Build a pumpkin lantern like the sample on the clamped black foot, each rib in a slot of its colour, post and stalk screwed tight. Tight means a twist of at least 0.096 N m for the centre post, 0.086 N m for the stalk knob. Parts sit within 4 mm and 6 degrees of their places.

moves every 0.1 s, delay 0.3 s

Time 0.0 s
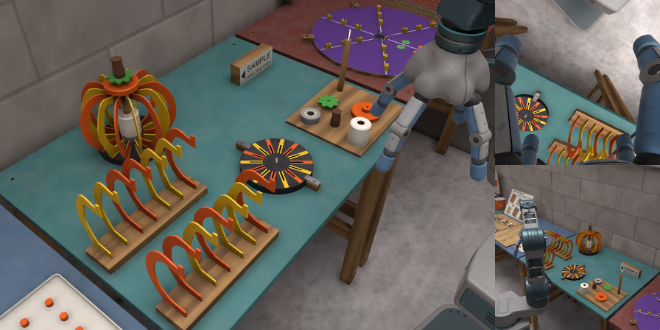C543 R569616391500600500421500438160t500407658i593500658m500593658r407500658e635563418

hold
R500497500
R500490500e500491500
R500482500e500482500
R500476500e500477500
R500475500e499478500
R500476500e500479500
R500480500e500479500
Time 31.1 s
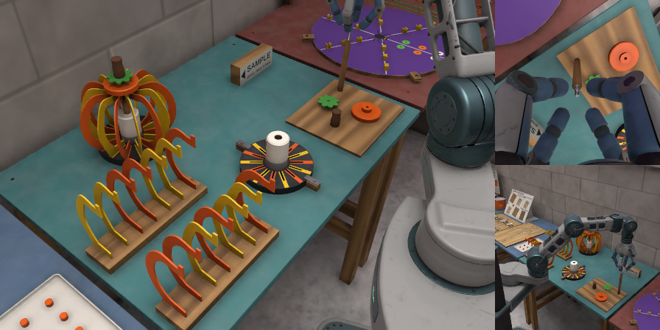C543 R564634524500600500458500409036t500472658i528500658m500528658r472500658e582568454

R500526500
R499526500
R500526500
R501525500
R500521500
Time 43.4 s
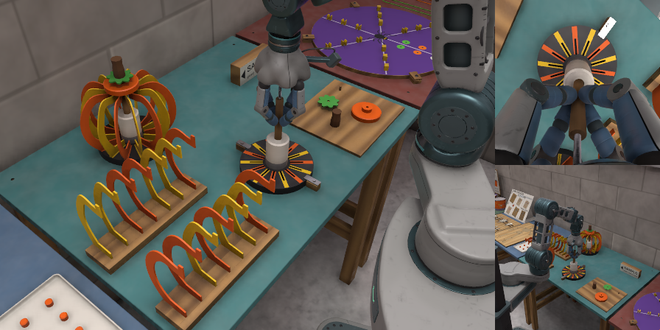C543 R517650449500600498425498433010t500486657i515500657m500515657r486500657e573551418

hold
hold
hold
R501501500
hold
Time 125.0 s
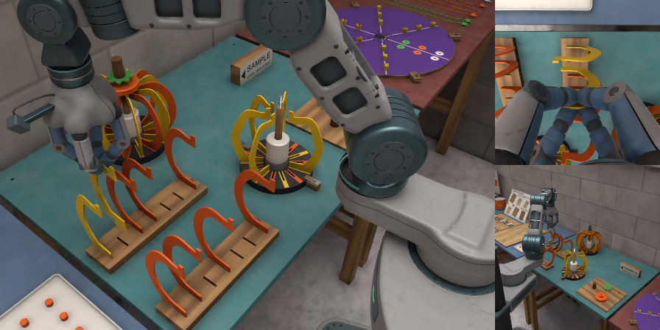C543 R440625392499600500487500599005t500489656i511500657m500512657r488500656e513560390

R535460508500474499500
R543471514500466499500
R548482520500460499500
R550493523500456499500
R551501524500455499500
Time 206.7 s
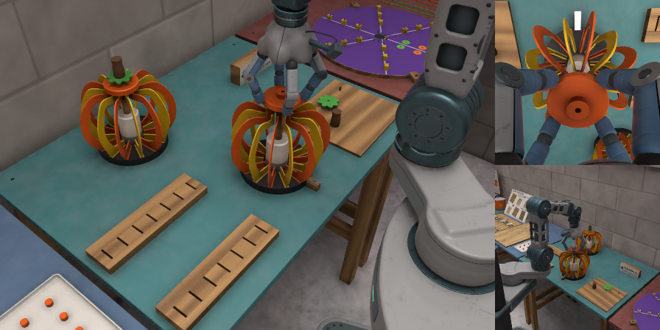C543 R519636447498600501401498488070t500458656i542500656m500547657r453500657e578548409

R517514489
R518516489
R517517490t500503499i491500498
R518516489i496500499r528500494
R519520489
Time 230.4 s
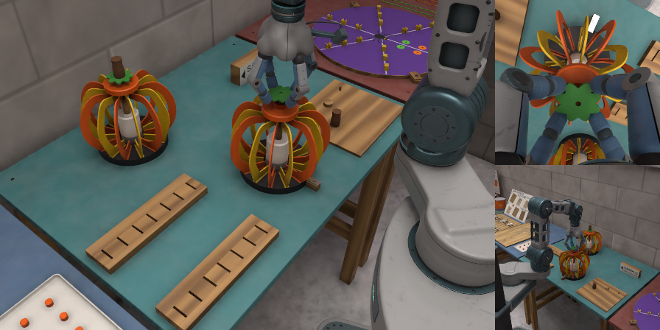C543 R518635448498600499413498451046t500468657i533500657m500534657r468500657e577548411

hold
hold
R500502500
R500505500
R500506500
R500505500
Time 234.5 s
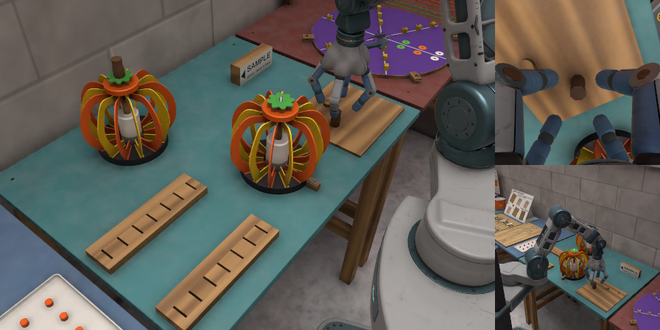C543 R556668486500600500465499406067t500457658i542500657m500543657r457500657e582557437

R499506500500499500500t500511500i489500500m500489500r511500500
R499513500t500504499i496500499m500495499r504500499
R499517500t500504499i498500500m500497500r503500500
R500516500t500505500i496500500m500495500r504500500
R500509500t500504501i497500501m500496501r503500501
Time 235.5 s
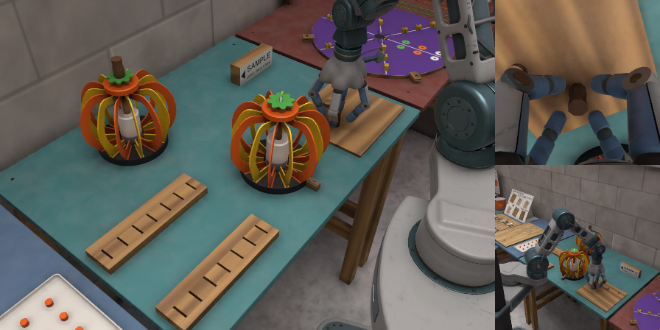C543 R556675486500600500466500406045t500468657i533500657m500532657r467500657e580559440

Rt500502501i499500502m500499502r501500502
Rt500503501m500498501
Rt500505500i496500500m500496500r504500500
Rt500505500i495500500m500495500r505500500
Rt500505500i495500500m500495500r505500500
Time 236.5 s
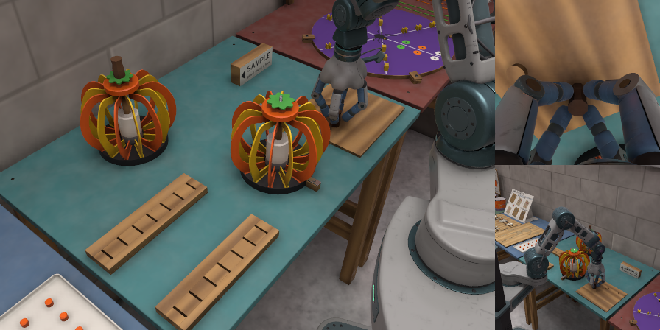C543 R556675486500600500466500406020t500481658i522500657m500520657r479500658e580559440

Rt500503499i497500499m500496499r503500499
Rt500510495i490500494m500487494r511500494
Rt500515492i481500489m500479489r519500489
Rt500516492i478500487m500476487r522500487
R500499500
R500493500
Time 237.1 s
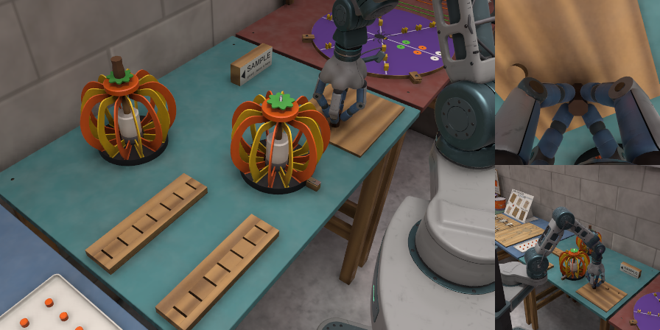C543 R556675486500600500466500406016t500483657i518500657m500519658r483500657e580559440

R500484500
R499470498500499500500e510491484
R497459497500497500500e512488478
R494452494500495499500e510487475
R489450490500492499500
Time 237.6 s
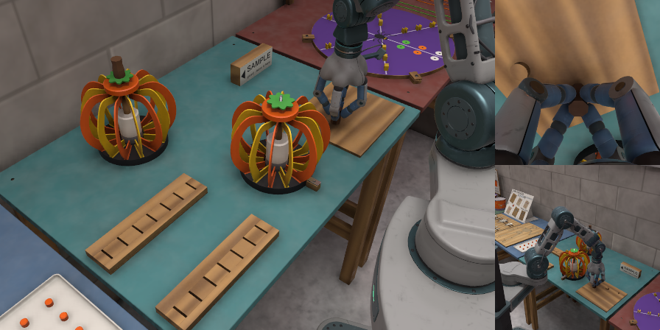C543 R556669486500600500466500406015t500484657i517500657m500518657r483500657e582557437

R484451485500488500500
R481454480499485500500
R476458477499482500500
R472462474499479499500
R470467470499476499500
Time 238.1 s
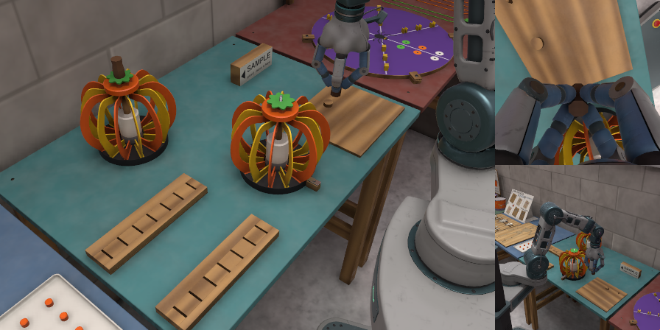C543 R549643479500600501483501401015t500484657i517500657m500518657r483500657e586551423

R467471467499474500500
R466475466499473500500
R465477466499473500500
R465482466499473500500
R466488468500474500500
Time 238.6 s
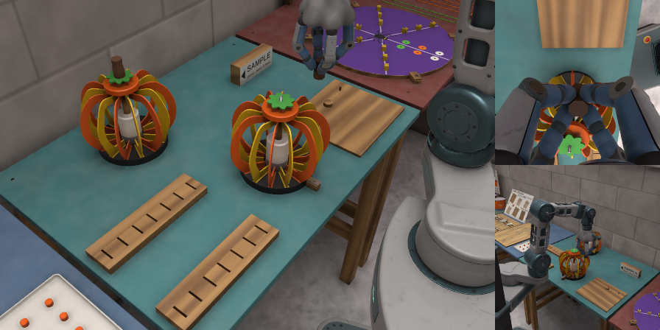C543 R533626463500600501527501404015t500484657i517500657m500518657r483500657e585549414

R474499475500480500500
R483510482499486500500
R492516491499493500500
R497515498
R500509500
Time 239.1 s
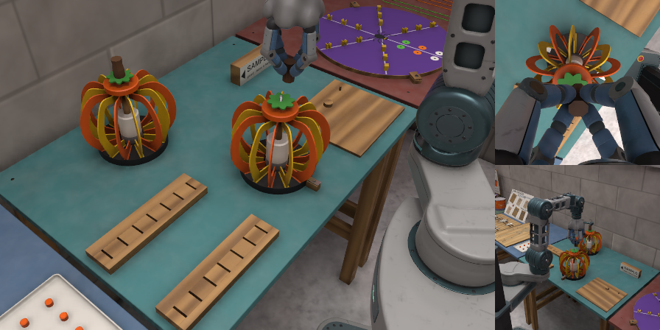C543 R519621449500600501561500421015t500484657i517500657m500518657r483500657e580548412

hold
hold
hold
R499501501499500500500
R498503501
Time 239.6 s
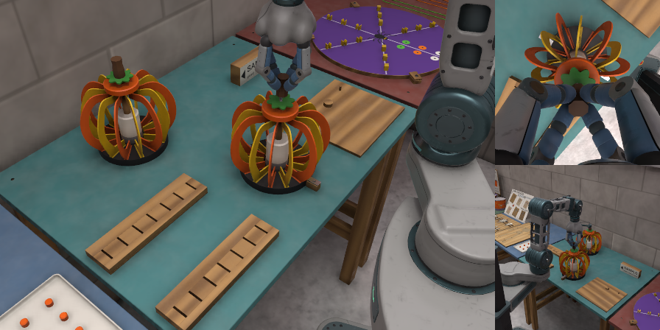C543 R518626448500600500564500423015t500484657i517500657m500518657r483500657e579548412

R499505501499500500500
R500506500
R500505500
R500502500
hold
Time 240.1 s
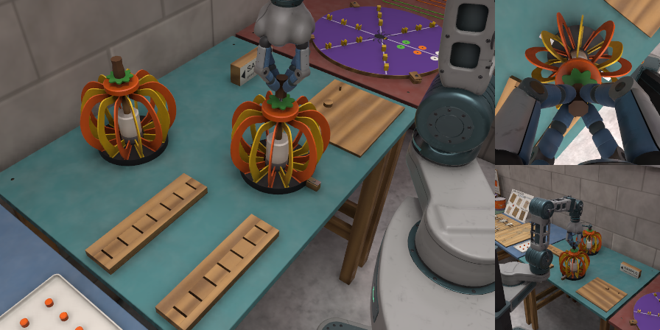C543 R517628448500600499564499423015t500484657i517500657m500518657r483500657e578549413

hold
R500503500
R500505500500502500500
R500504500500513500500
R500501500500526500500
R500501500500539500500
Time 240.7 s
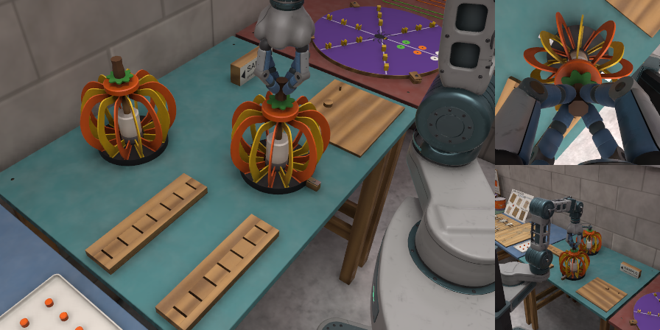C543 R517630448500600498563499423015t500484657i517500657m500518657r483500657e578549414

R500501500500548500500
R501501500500552500500e502499500
R500501500500553500500
R500501500500553500500
R500501499500553500500
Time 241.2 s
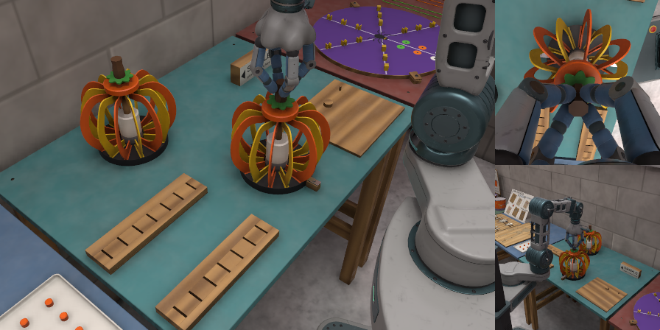C543 R517630448499600499507499400015t500484657i517500657m500518657r483500657e579548413

R500501500500553500500
R500501500500552500500
R500501499499552500500
R500501499499552500500
R500501500500552500500
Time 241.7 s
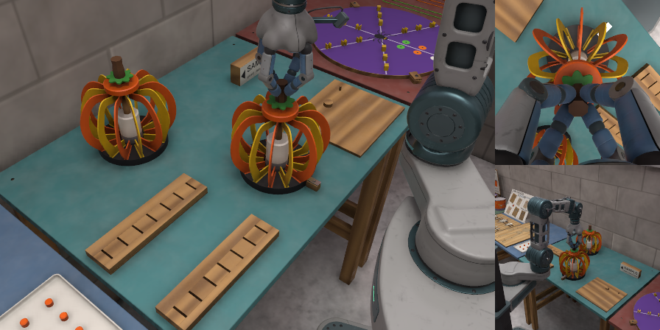C543 R518630448498600501416499446015t500484657i517500657m500518657r483500657e578548411

R500501499500552500500
R500501499500553500500e497500498
R500501500500553500500
R500501500500552500500
R499501500499552500500
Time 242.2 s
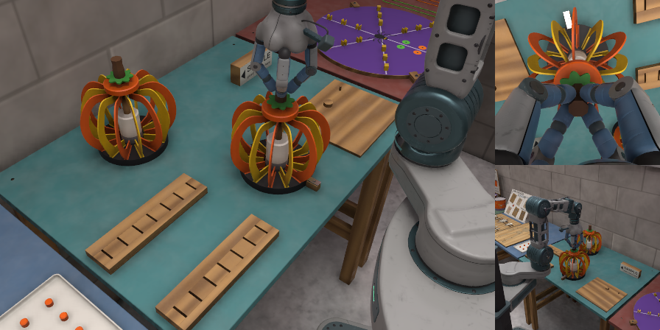C543 R518630448499600502405498530015t500484657i517500657m500518657r483500657e577548408

R499501500499552500500
R500501500500552500500
R499501500500552500500
R499501500500553500500e494501496
R499501500500553500500
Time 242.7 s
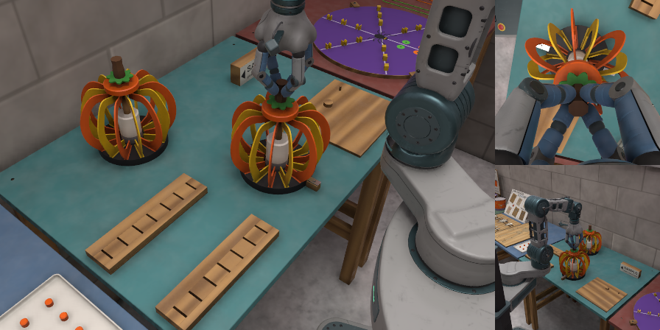C543 R518630448500600501470499595015t500484657i517500657m500518657r483500657e574548405

R500500500500552500500
R499501500500552500500
R500501500500552500500t500514493i479501488m501477487r522501487
R500500500500552500500e493500495
R500500500500551500500
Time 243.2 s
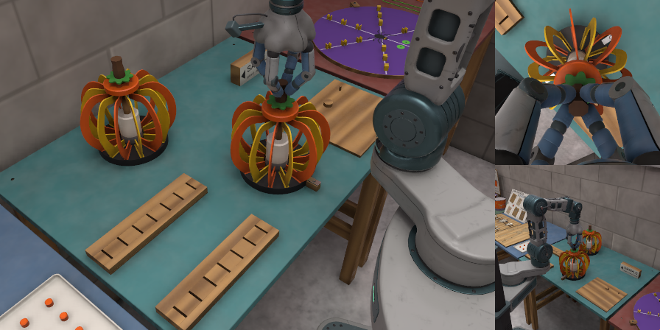C543 R517630448501600500562499579015t500484657i517500657m500518657r483500657e570548402

R500501501500544500500
R500500500500534500500
R500500500500519500500
hold
hold
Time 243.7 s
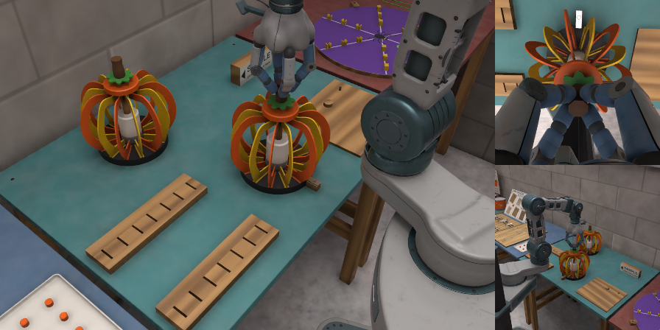C543 R517630448501600499600499497015t500484657i517500657m500518657r483500657e566548399

hold
Rt500507497i489500495m500488494r511500494
Rt500499500i501500500m500499500r499500500
Rt500498500i502500500m500502500r498500500
Rt500496500i504500500m500504500r496500500
Rt500492500i507500500m500507500r493500500
Ri507500500m500507500
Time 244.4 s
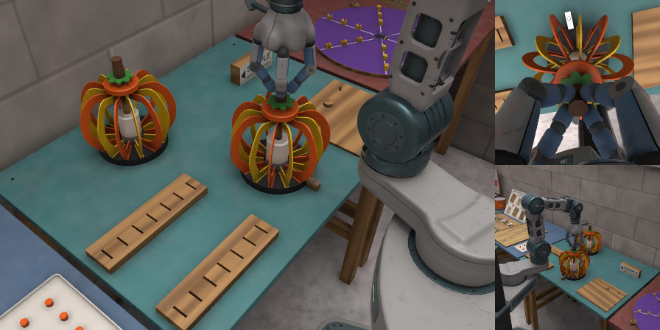C543 R517630448501600499600499491019t500481658i520500657m500520658r481500657e566548398

Rt500496500i503500500m500503500r496500500
hold
R500500500500494500500
R500500500500481500500
R500500500500467500500
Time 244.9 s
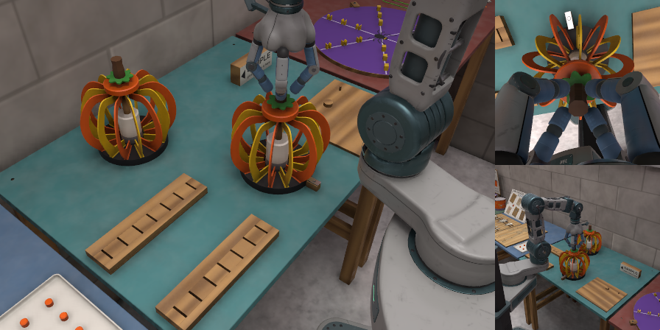C543 R517630448501600499600499492032t500474658i526500657m500526658r475500657e566548398

R500500500500456500500
R500500500500450500500e509500510
R500500500499448501500
R501500501499448501500
R500500500499448500500
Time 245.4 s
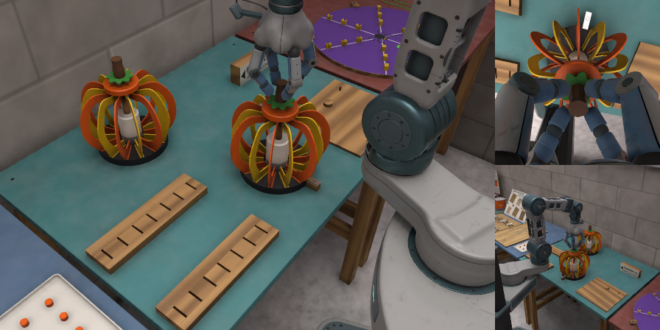C543 R517630448501600500585499552032t500474658i525500657m500526658r475500657e569548401

R500500500500448500500
R500500500499448501500
R500500500499448501500
R500500500500448500500
R500500500500448500500
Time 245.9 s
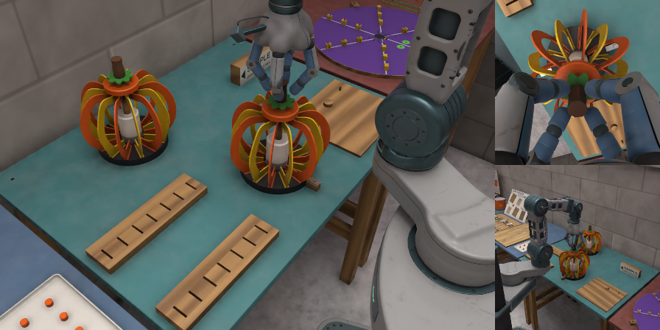C543 R517630448501600499496501600032t500474658i525500657m500526658r475500657e572548405

R500499500499448500500e506500509
R500499500499448500500
R501500500500448501500
R500500500500448501500
R500500500500448500500
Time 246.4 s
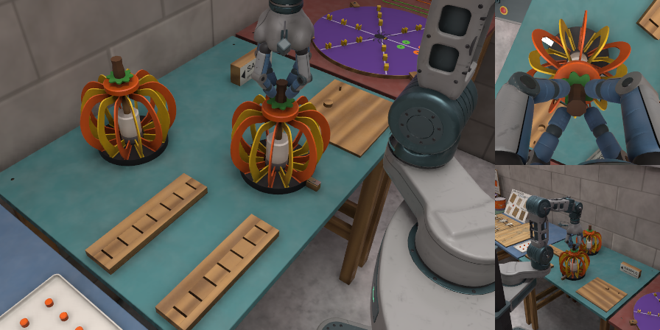C543 R518630448501600499421501562032t500474658i525500657m500526658r475500657e575548409

R500500500500448500500
R500500500500447500500
R500500500500448500500
R500500500500448500500
R500500500500448500500
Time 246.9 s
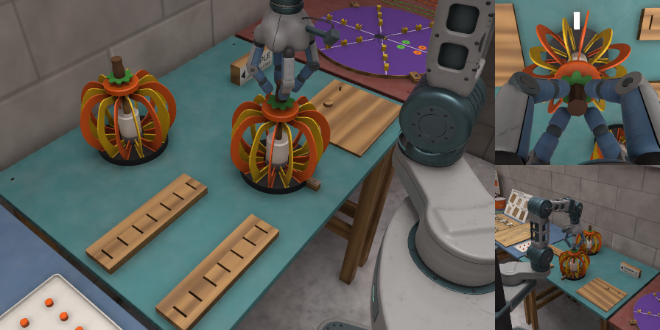C543 R518630448500600500408500460032t500474658i525500657m500526658r475500657e577548411

R500500500500448500500
R500500500500448500500
R500500500500448500500
R500500500500448500500
R500499500500448501500
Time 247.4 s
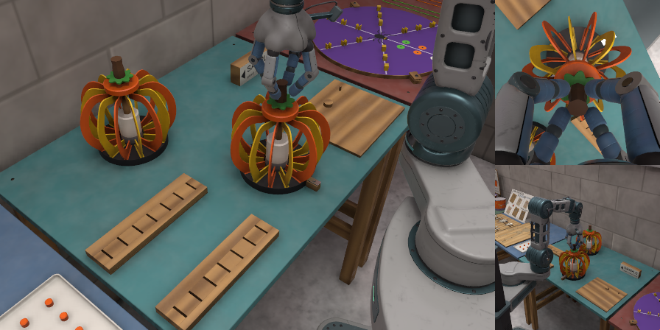C543 R517630448501600500471500404032t500474658i525500657m500526658r475500657e578548412

R500499500500452501500
R501500500500460500500
R500500499500473500500
R500500500500488500500
hold
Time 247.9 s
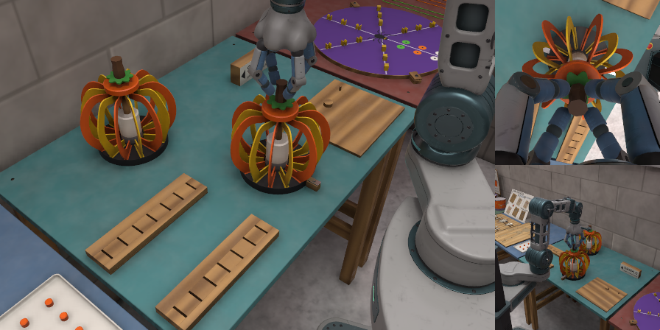C543 R518630448500600500560500420032t500474658i525500657m500526658r475500657e579548413

hold
hold
Rt500505500i496500500m500495500r505500500
hold
Rt500505500i496500500m500494500r505500500
Rt500505500i496500500m500494500r505500500
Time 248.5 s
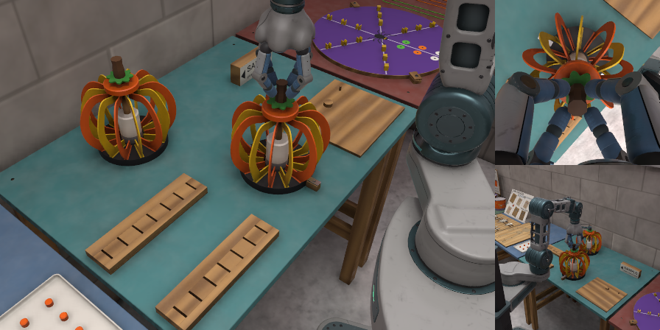C543 R518630448500600500564500423030t500476658i525500657m500525658r475500657e579548413

Rt500505500i496500500m500494500r505500500
Rt500501500i496500500m500499500r505500500
Ri495500500r500500499
Rt500507497i493500497m500489495r509500496
Rt500513494i485500492m500481490r517500491
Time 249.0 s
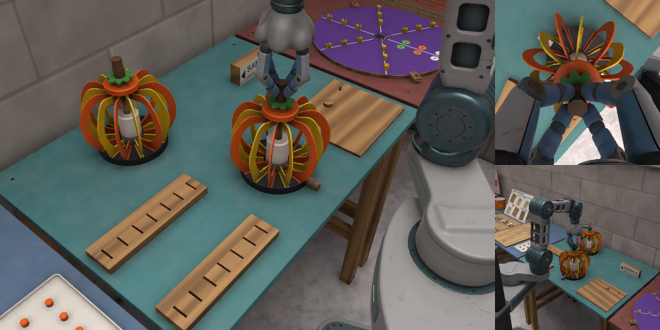C543 R518630448500600500564500423019t500481658i519500658m500519658r481500658e579548413

Rr518500491
R500500500500507500500i486500492m500482491
R500500500500519500500
R500500500500533500500
R500500500500544500500t500512494i485500492r517500491e501500501
R500500500500550500500t500513493i483500490m500479489r519500489
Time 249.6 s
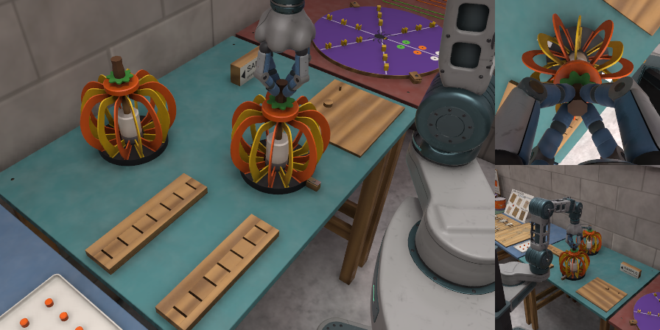C543 R518630448500600500548500413015t500483658i517500657m500517658r483500657e578548413

R500500500500552500500t500515492i481500489m500477487r521500488
R500499500500552500500i480500488m500476486r522500487
R500499500500552500500t500515492
R500499500500553500500
R500499500500553500500
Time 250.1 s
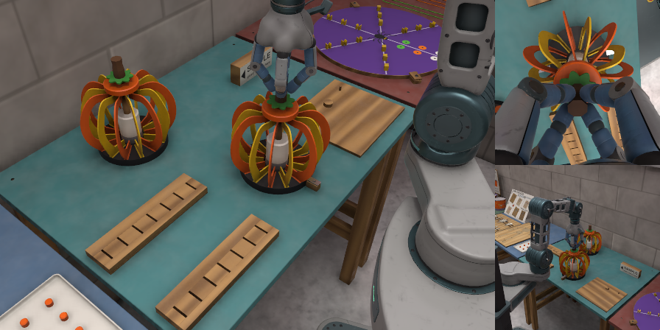C543 R518630448500600500459500409015t500483657i517500657m500517658r483500657e578548412

R500499500500552500500
R500499500500552500500
R500499500500552500500e498500499
R500499500500552500500
R500499500499552500500
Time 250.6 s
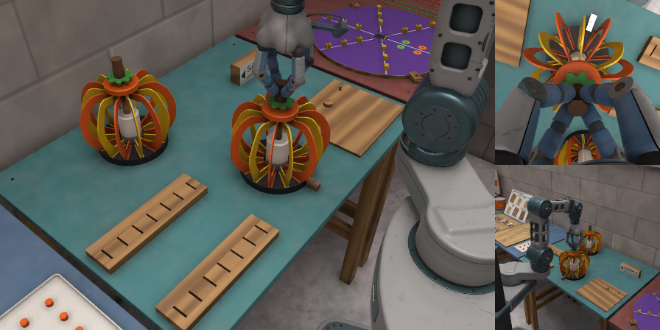C543 R518630448500600500404500473015t500483657i517500657m500517658r483500657e577548410

R500499500499553500500
R500499500500553500500
R500499500500552500500
R500499500500552500500
R500499500500552500500e497500497
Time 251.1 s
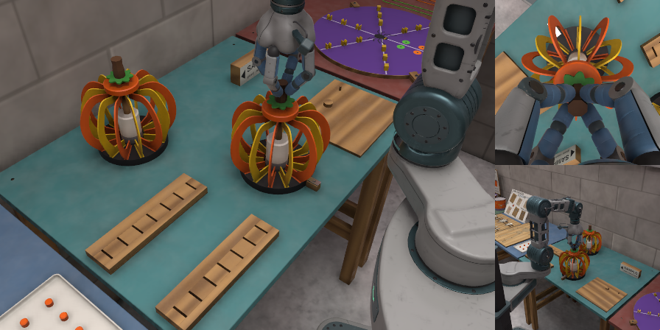C543 R518630448500600500423500564015t500483657i517500657m500517658r483500657e576548408

R500499500500552500500
R500499500500552500500
R500499500500552500500
R500499500500552500500
R500499500500552500500
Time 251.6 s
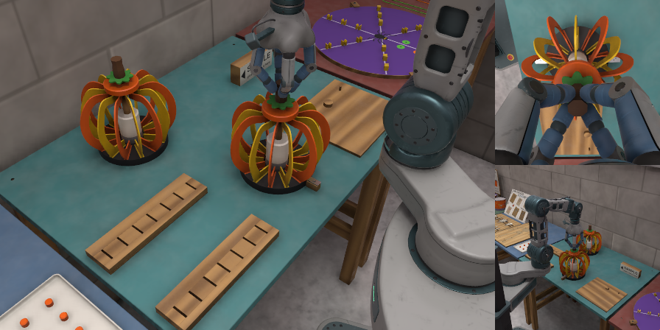C543 R518630448500600500509500600015t500483657i517500657m500517658r483500657e573548405

R500499500500553500500e496500493
R500499500500553500500
R500499500500552500500
R500499500501547500500
R500499500501539500500
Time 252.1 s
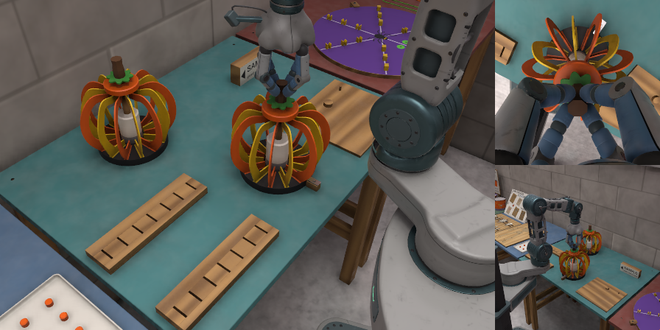C543 R518630448500600499592500540015t500483657i517500657m500517658r483500657e570548402

R500499500500527500500
R500499500500512500500
hold
hold
hold
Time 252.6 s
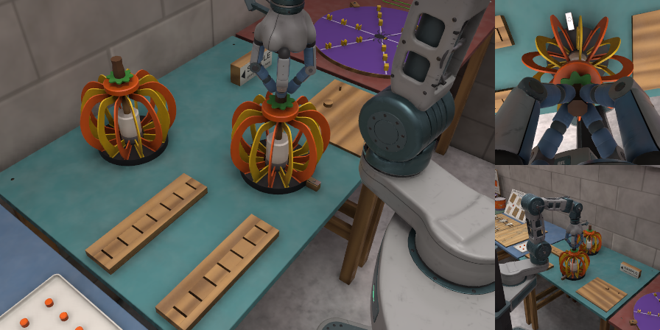C543 R518630448500600500600500491015t500483657i517500657m500517658r483500657e567548398

R500498500500500500500m499476487
Rm499476487
Rm499476487
R501498499t500513494i483500490m499480489r519500490
Rm499480489
Rm499480489
R500498500t500508496i489500494m499487493r512500494
Rt500503499i496500498m500496498r504500498
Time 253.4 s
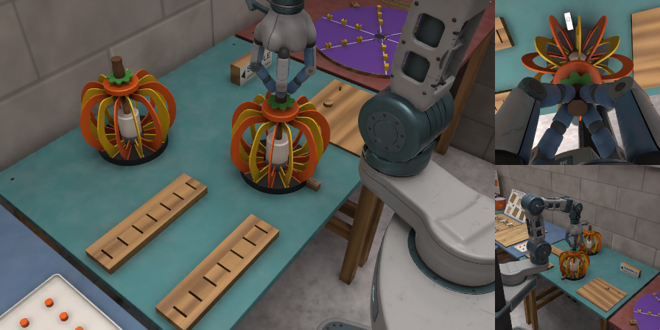C543 R518630448500600500600500491016t500483658i518500657m500518658r482500657e567548398

Rt500499500i501500500m500501500r499500500
Rt500497500i503500500m500503500r497500500
Rt500495500i505500500m500504500r496500500
Rt500492499i508500500m500507499r493500499
Rt500495499i504500500m500505499r495500499
Rt500498500i502500500r497500500
R500500500500498500500
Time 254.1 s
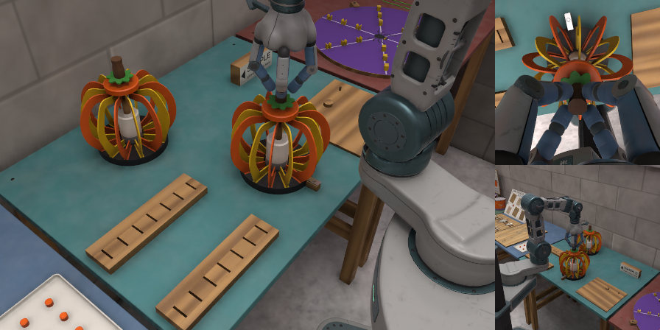C543 R518630448500600500600500491030t500475657i525500657m500524658r476500657e567548398

R500500500500487500500e505500504
R500500500500474500500
R501500500500461500500
R500500500500453500500
R500500500500449500500
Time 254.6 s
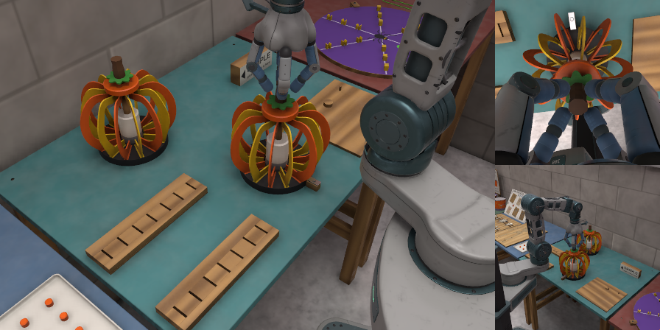C543 R518630448500600500599500510032t500475658i525500657m500526657r474500657e569548399

R500500500500448500500
R500500500500447500500
R500500500500448500500e508500510
R500500500499448500500
R500500500499448500500
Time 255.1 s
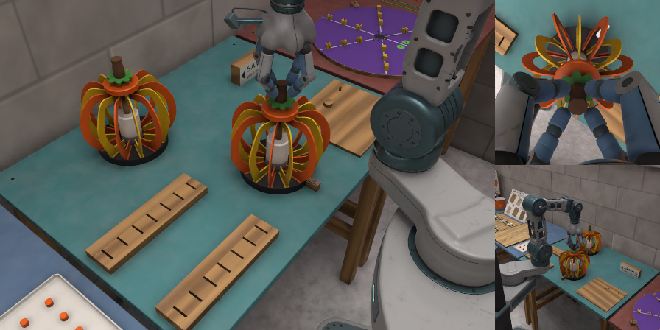C543 R518630448500600501551499586032t500475658i525500657m500526657r474500657e572548403

R500500500500448500500
R500500500500448500500
R500500500500448500500
R500500500500448500500
R500500500500448500500
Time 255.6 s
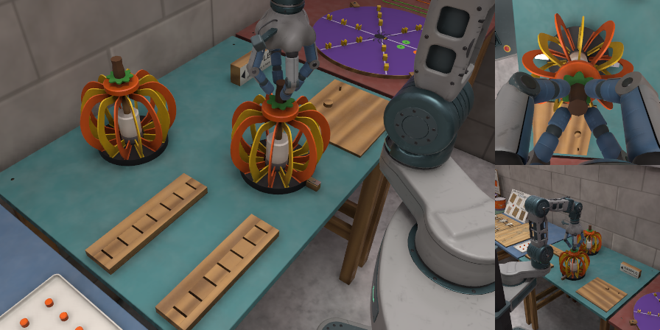C543 R518630448500600500450500587032t500475658i525500657m500526657r474500657e575548407

R500500500500448500500
R500500500500448500500
R500500500500448500500
R500500500500448500500
R500500500500447500500
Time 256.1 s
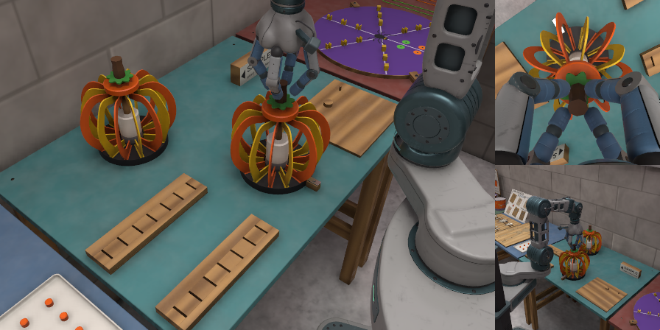C543 R518630448500600500400500508032t500475658i525500657m500526657r474500657e577548409

R500500500500447500500
R500500500500448500500
R500500500500448500500
R500500500500448500500
R500499500501448500500
